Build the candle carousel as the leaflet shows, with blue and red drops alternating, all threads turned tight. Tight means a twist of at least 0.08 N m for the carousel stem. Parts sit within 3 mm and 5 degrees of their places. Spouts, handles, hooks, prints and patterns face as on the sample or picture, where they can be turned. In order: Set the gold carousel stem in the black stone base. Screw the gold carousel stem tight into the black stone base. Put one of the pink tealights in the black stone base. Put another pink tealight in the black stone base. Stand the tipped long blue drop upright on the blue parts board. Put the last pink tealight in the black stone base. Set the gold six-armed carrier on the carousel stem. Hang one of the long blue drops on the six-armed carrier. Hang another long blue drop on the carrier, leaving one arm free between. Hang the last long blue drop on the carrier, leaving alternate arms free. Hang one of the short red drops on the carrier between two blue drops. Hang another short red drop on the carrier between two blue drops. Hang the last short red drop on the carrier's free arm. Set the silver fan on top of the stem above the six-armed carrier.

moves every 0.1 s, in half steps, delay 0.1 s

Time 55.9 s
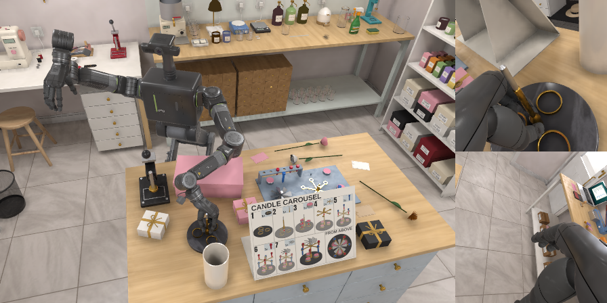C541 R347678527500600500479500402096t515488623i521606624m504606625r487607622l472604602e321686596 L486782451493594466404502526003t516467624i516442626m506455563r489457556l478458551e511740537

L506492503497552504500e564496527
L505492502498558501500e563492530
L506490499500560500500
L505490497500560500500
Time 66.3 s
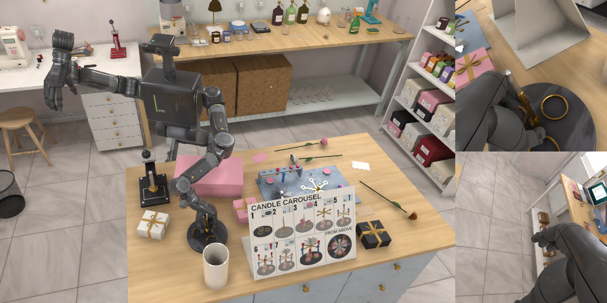C541 R348678527500600500479500402096t515488623i521606624m504606625r487607622l472604602e321686596 L486781450505593463401500485013t515473624i515433626m506457574r490459566l478461559e500739534

L500496504500474500500
hold
hold
L503500501
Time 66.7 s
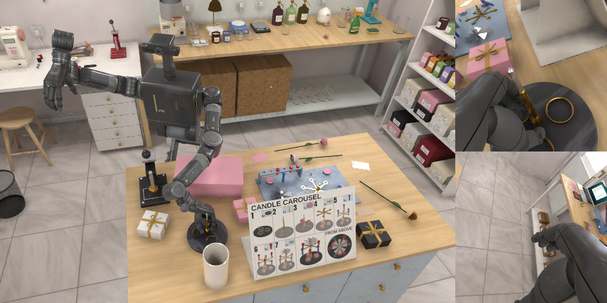C541 R347678527500600500479500402096t515488623i521606624m504606625r487607622l472604602e321686596 L486781451512593464405500469013t515473624i515433626m506457574r490459566l478461559e487737532

hold
Li500503499
Lt500495500i501507500
L502498504500498500500
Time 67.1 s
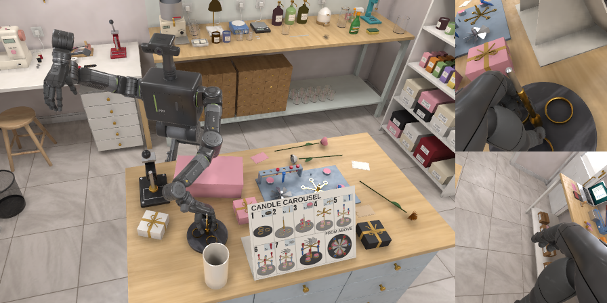C541 R348678527500600500479500402096t515488623i521606624m504606625r487607622l472604602e321686596 L486781451512593464405500469012t515473624i515435625m506457574r490459566l478461559e487737532

Lt500495500i501505500
L502498504500500500500t500496500i501507500
L502498504500502500500t500501500i501506500
Lt500498499i500504499
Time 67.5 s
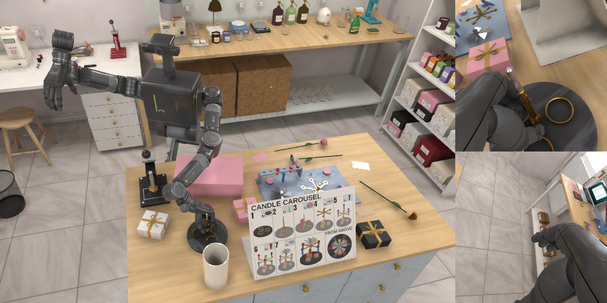C541 R348678527500600500479500402096t515488623i521606624m504606625r487607622l472604602e321686596 L486781451512593464405500468005t515468625i516441627m506456574r490459566l478461559e487737532

L503498505500508500500t501492498i501507497m500500498r500500498l501500499
L501498506500518500500t501486496i501511495m500500497r500500497l501500497
L503498505500532500500t501485496i502512495m500500497
L505496504500546500500t500485496i502513496m500500497r500500497
